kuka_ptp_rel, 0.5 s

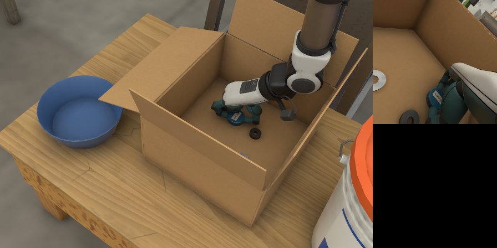R joints -32 96 5 89 100 -41 2, 649 49 371, -8 -3 -100, 34 -94 0, 22, tips 16 21 106, 17 71 107, 6 44 72, -10 40 64. Camera 1256 289 1197, -51 -32 -80, -58 81 5

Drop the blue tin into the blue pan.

PTP_REL {A1 0.11, A2 -1.98, A3 0.10, A4 2.08, A5 -0.06, A6 -0.09, A7 0.19}
GRIP(6.1)
SET_thumb({thumb_x 0.9, thumb_y 2.2, thumb_z -1.1})
SET_index({index_x 0.2, index_y -2.7, index_z -0.6})
SET_middle({middle_x 0.0, middle_y 0.1, middle_z -5.1})
SET_ring({ring_x -0.4, ring_y 1.1, ring_z -5.0})
